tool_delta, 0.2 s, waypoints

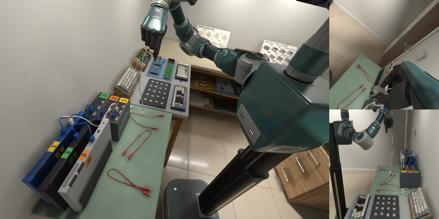R 7 232 543, 0 100 0, -15 0 -99, 3, tips 16 34 124, 16 60 125, 7 45 63, -10 43 56, -22 42 51. Base. Camera 716, 11 68 73, 99 -16 0

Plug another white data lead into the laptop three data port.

R500500500500500500497t501508498i501492498m500500500r500499500l501500500 B500500500
